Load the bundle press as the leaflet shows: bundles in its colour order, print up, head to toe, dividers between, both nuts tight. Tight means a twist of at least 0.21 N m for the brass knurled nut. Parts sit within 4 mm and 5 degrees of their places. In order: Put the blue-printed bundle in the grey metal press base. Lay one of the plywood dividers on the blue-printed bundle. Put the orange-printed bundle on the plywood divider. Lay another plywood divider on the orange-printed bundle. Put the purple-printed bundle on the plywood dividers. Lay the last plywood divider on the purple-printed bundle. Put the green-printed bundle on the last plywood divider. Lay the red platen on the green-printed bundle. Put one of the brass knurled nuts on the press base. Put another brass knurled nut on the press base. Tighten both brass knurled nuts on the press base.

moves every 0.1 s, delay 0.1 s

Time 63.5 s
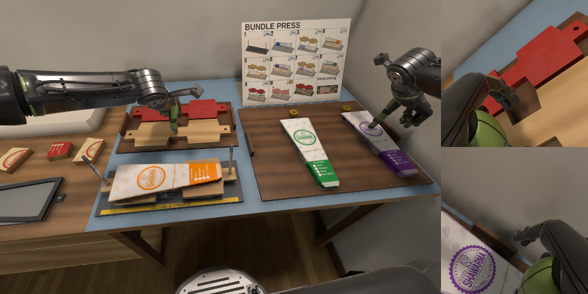C549 R634601359500600500599500512096t515489623i524604625m506605626r490540566l479539559e623543280 L465607364500600500508500400058t515490624i523416626m506416625r490460566l478460559e410535290 E490549

L498499499
hold
hold
L499506499
L499513499
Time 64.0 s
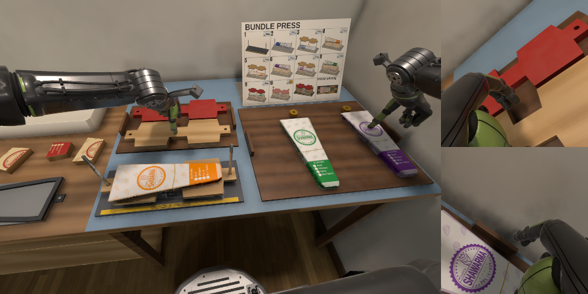C549 R633601359500600500599500512096t515489623i524604625m506605626r490540566l479539559e623543279 L465607364500600500508500400058t515490624i523416626m506416625r490460566l478460559e410536290 E490549

L499517499
L499518499e504509504
L499515499500501501500e504506503
L500510499e504505503
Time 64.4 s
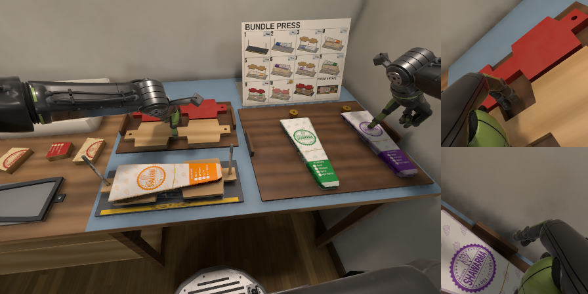C549 R633601359500600500599500512096t515489623i524604625m506605626r490540566l479539559e623543279 L465614364500600500508500400058t515490624i523416626m506416625r490460566l478460559e411539291 E490549

L500504499e503502502
hold
L499499499
hold
